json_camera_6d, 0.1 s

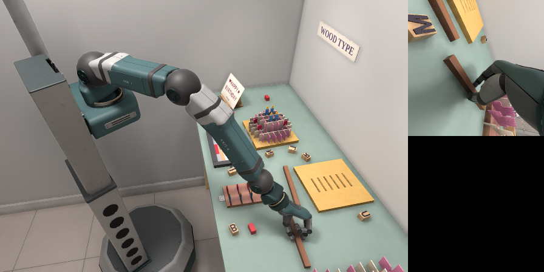R 300 322 833, 9 97 24, 100 -7 -5, 7, tips 15 32 124, 15 64 126, 7 43 74. Base. Camera 824, -5 -75 -66
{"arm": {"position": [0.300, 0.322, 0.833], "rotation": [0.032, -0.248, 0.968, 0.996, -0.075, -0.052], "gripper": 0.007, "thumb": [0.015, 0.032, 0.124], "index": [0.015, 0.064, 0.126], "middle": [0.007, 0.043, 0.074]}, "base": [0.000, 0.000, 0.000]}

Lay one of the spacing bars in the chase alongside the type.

{"arm": {"position": [0.300, 0.324, 0.835], "rotation": [0.034, -0.245, 0.969, 0.996, -0.073, -0.053], "gripper": 0.003, "thumb": [0.015, 0.033, 0.124], "index": [0.016, 0.060, 0.126], "middle": [0.006, 0.044, 0.074]}, "base": [0.000, 0.000, 0.000]}
